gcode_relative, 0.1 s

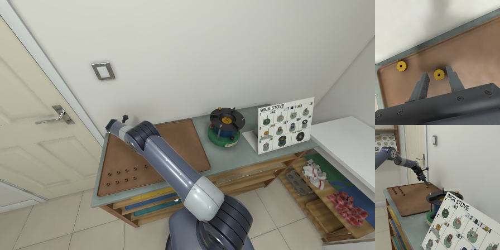R 710 353 40, 49 -8 -87, -14 -99 1, 39. Base. Head -16 45. Camera 20 133 747, 68 -19 -71, -27 -96 0

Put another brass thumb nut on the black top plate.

G91 G1 X-0.2 Y0.4 Z-6.0
